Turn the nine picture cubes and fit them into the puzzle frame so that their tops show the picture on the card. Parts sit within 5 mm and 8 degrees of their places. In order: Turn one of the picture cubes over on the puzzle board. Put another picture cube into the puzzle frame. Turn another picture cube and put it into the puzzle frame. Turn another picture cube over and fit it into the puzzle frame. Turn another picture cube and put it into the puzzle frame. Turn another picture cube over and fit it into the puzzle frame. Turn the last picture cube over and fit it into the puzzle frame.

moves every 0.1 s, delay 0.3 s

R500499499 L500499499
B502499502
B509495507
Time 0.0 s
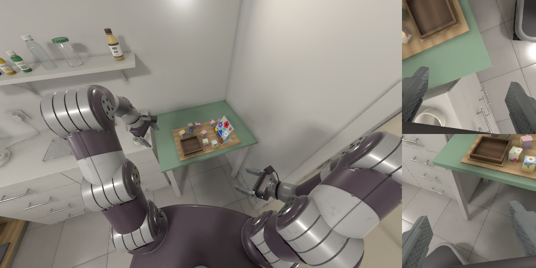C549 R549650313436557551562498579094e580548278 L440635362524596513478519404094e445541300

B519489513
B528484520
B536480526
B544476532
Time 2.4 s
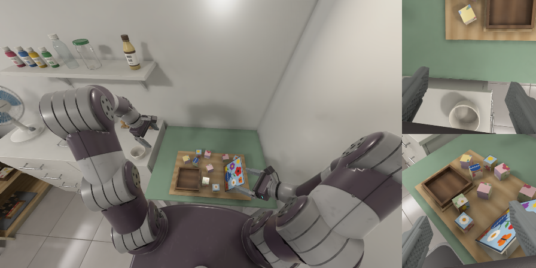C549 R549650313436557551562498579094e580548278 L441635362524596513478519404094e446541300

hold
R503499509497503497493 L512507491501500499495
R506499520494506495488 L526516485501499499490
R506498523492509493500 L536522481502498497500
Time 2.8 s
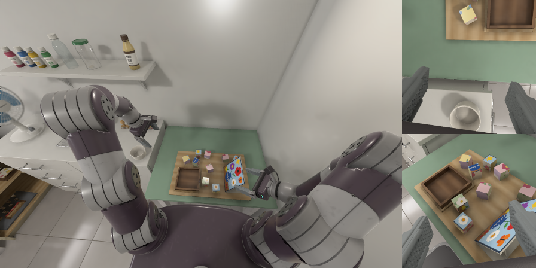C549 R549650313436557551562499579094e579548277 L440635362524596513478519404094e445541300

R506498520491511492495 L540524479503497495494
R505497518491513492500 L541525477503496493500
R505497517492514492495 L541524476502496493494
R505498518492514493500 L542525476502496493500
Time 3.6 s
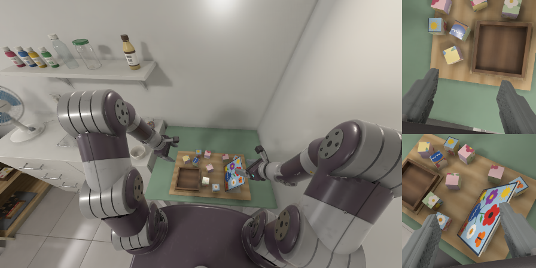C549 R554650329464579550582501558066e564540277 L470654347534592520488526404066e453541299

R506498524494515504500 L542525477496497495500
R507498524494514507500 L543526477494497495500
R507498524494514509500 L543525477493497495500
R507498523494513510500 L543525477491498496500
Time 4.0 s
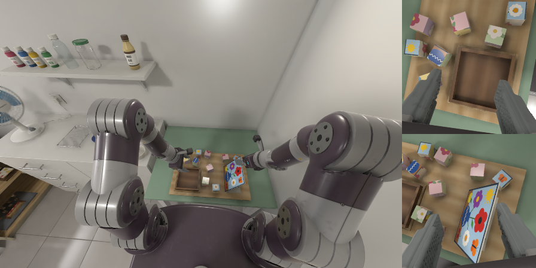C549 R556650339476585547593505537066e560539280 L487665338539590519495522403066e460547302

R506498523495512510500 L543525477490498496500
R507498524496510509500 L542527478491498497500
R507498522497507507500 L540528480492498497500
R504498513498504504500 L533527485494499497500
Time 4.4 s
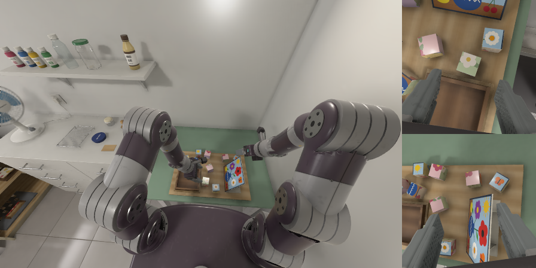C549 R559650349474586543596520518066e563539289 L505677328542590510500511401066e472556305

L524524491
R499498500 L513514496
hold
hold
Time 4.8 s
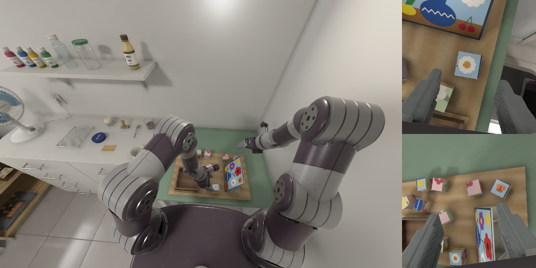C549 R561650357471586541596528508066e565542295 L519689320544590501502500400066e485567309

hold
hold
hold
R498499498
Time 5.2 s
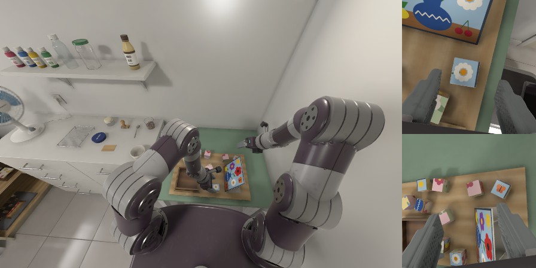C549 R561649357471586542596528508066e565542295 L522691320545589501502500400066e488571309

hold
hold
hold
L502511501
L505522502500501500500
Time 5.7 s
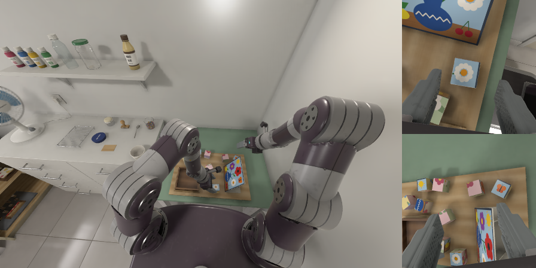C549 R561649357471586542596528508066e565542295 L522691320546589501502500400066e488571309

L508526502
L509525501
L509521500e511521506
L507515500e510516505
L504508500
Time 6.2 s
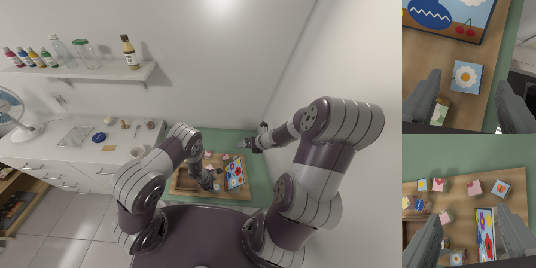C549 R561649357471586542596528508066e565542295 L524698321545589501501500400066e491578312

hold
hold
L499498499500500500460
L500499499500500500460
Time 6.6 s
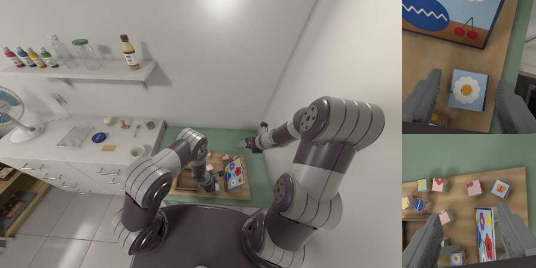C549 R561649357471586542596528508066e565542295 L527706321545589501501500400066e494585314

L500500500500500500460
L500500500500500500460
hold
hold
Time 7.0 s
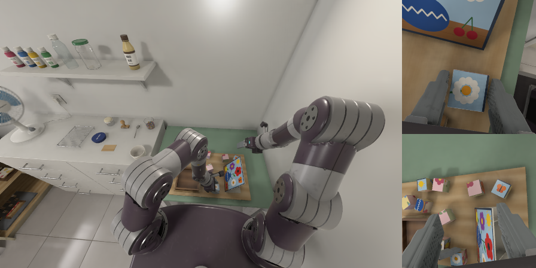C549 R561649357471586542596528508066e565542295 L527706321545589501501500400041e495585314

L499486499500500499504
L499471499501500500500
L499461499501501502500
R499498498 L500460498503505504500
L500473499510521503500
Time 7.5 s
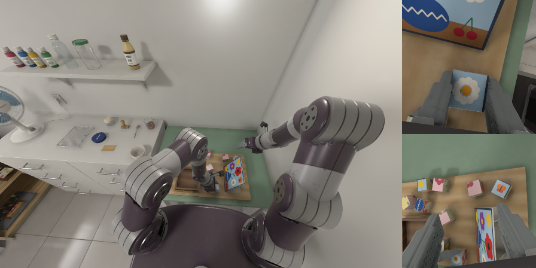C549 R561650357471586542596528508066e565542295 L527704321546589501501500400041e494583313

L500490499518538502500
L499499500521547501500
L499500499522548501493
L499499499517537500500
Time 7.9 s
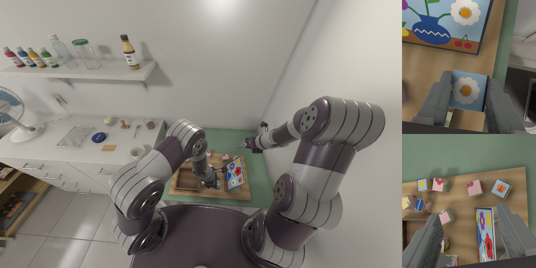C549 R561649357471586542596528508066e565542295 L527689321542591502489507401041e492569308

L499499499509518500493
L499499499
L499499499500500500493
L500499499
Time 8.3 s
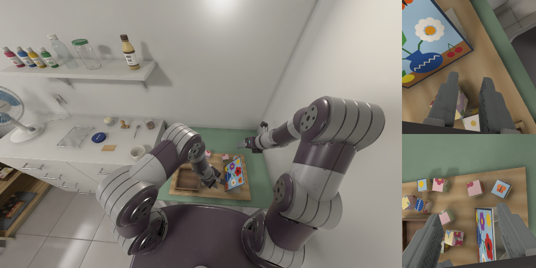C549 R561649357471586542596528508066e565542295 L527689321543591501433532433028e489571304

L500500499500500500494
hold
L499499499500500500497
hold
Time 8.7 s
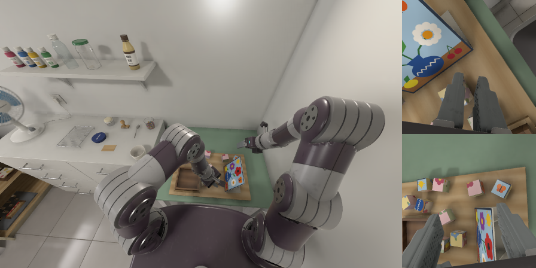C549 R561649357471586542596528508066e565542295 L527689321543590501430534437016e489571304

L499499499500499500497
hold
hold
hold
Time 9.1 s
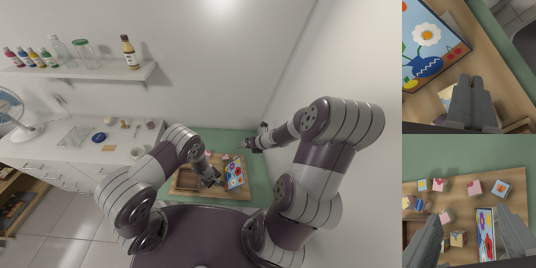C549 R561649357471586542596528508066e565542295 L527689321542591501430534437004e489571304

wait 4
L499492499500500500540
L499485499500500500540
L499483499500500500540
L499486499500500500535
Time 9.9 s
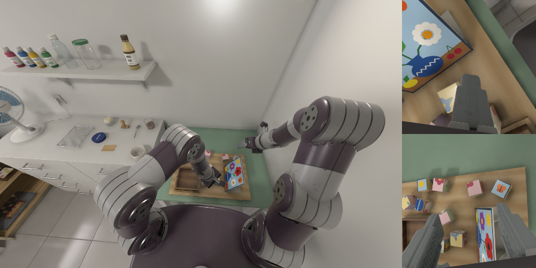C549 R561649357471586542596528508066e565542295 L527689321542591502431533436000e489571304

L500492499
L500497499
hold
L499499499
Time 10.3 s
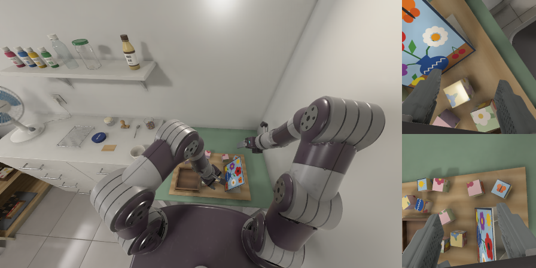C549 R561649357471586542596528508066e565542295 L527683321542591502431534436066e488565302

R499501500 L498498501
R500509507500501497500 L492495513502502501497
R500519516500502493500 L485493526504503503500
R500525522500503488500 L481491534508505505497
R500527523501503485500 L481490536511508507495
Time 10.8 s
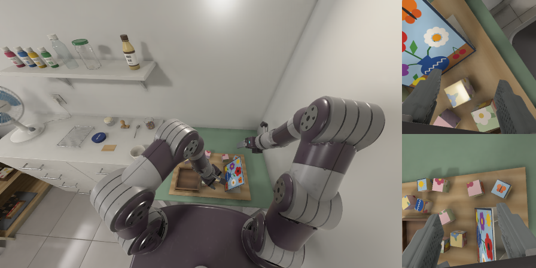C549 R561650357471586542596528508066e565542295 L527682321542591502431534436066e488564302

R500530525502503487500 L481490535512509509500
R501533526502503491500 L481491534513509510500
R502535528503501498500 L482492534513510510500
R502534529504499506500 L482493535512510511496
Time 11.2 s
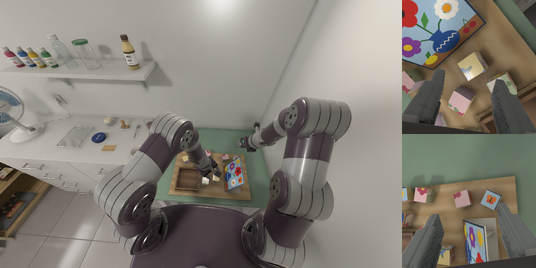C549 R561660365485589543599514505066e562549304 L520679334537593508424535445058e484561306

R502531528504497511500 L481496535512509511500
R503527525504497514500 L481498535512509511500
R502523520504497512500 L480499535511510512500
R501519517504498508500 L480501534511510512500
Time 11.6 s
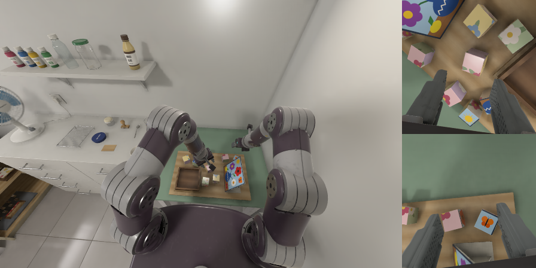C549 R562675377489588546599511504066e562564316 L513676349526595519412531463054e483559311

R500511510502499504500 L480506533511509512500
L482511532510509512500
L485521526510509513500
L490530521509508513500
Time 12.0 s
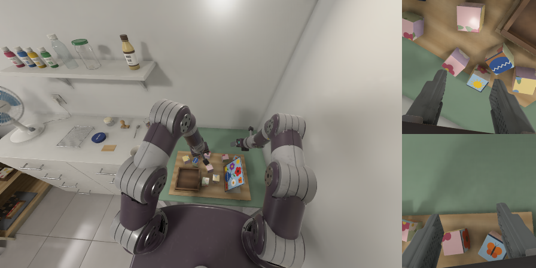C549 R562686386473583548596526508066e569577324 L504676363514594531404521480054e482560316

L495533514507506509500
L499530508504504505500
L500518502
hold
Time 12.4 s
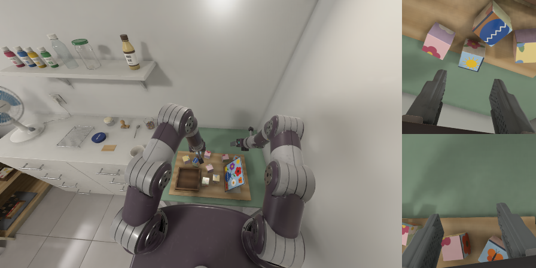C549 R563687387472583549596528509066e570578324 L498685375502591542400505495054e485569324

L500500498501500500500
hold
hold
L499499500
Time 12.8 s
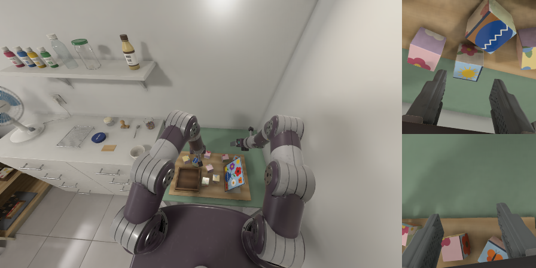C549 R563687387472583549596528509066e570578324 L498693377499589545400500498054e486577327

hold
L499503503500501500500
L500512509500502500500
L500519514500503500500
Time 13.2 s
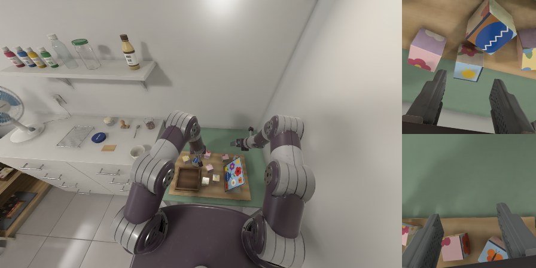C549 R563687387472583549596528509066e570578324 L498693377499589545400500498054e487577327

L500523515
L500522513
L500517509
L500510504
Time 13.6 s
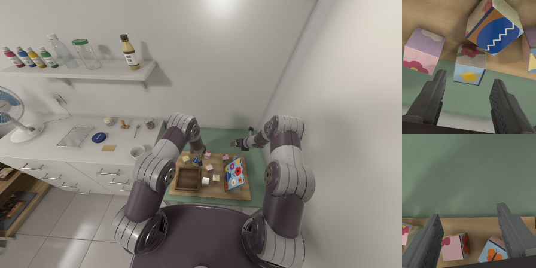C549 R563687387472583549596528509066e570578324 L498698381500589545400500501054e486582330

L499504501
hold
hold
L500499499500500500460
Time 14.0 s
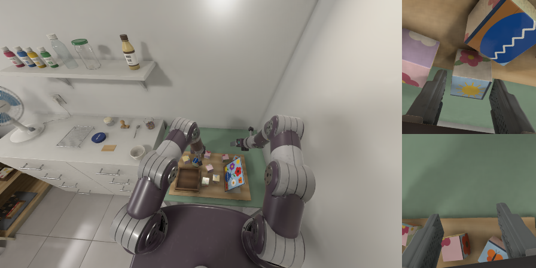C549 R563687387472583549596528509066e570578324 L498706385500589545400500501054e486590333

L500499499500500500460
L500499499500500499460
hold
L499500499500500500460
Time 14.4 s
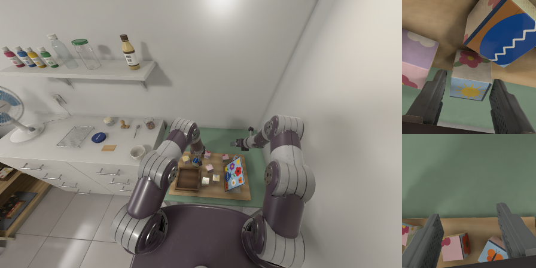C549 R563687387472583549596528509066e570578324 L498706386500589545400500501054e486591333

hold
hold
hold
hold
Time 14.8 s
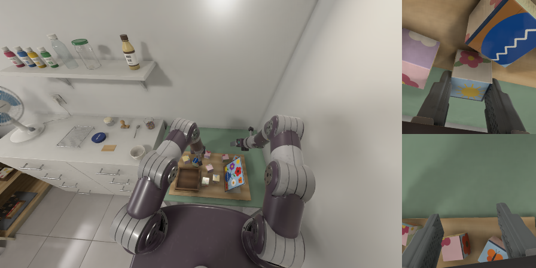C549 R563687387472583549596528509066e570578324 L499706386501589545400500501041e486591333

hold
L499486499500500500504
L498472498501500500500
L495460494502500500500
L490458486502501500500
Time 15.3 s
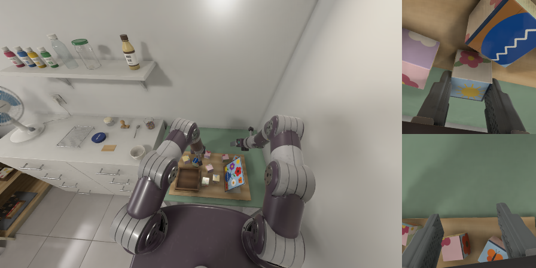C549 R563687387472583549596528509066e570578324 L498706386501589545400500501041e486591333

L482468475503501499500
L475482464504501499500
L471493459503501499500
L470498458501502500500
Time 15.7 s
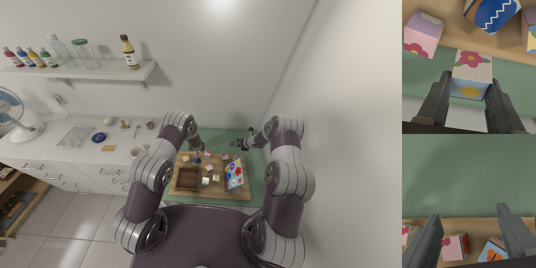C549 R562687387472583548596528509066e570578324 L496690382502588548400501502041e484578328

L470500458
L470502457498501501500
L472509459496501501500
L475516464495501501500
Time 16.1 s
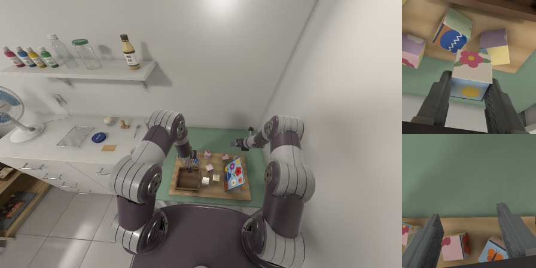C549 R563687387472583549596528509066e570578324 L485687366504586551400501505041e477570320

L484520477
L492520489498500501500
L498513496
hold
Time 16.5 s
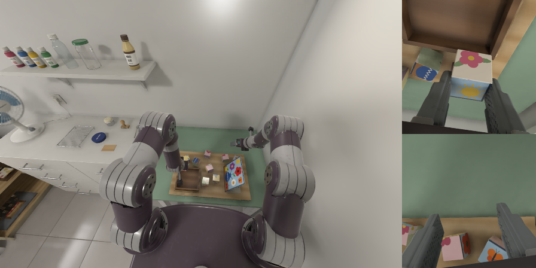C549 R563687387472583549596528509066e570578325 L474692350504589546400501506041e471571319

R500499499
L499498499
L499499499
L499502500
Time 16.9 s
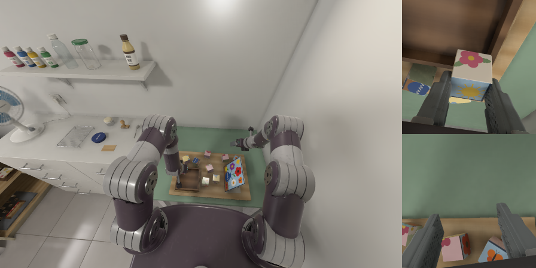C549 R563687387472583549596528509066e570578324 L473697349503589545400500506041e470576321

L500505500
L500508500
L499510499500501499500
L498512500
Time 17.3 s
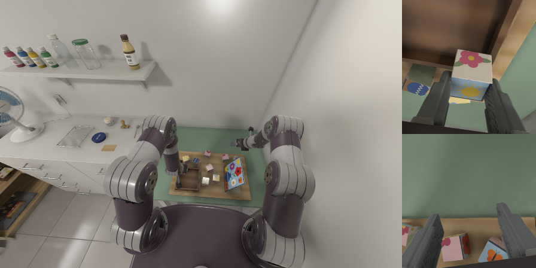C549 R563687387472583549596528509066e570579324 L473698349503589545400500506041e470576322

L498511502501500500500
L499508502
L499505500
L499502500
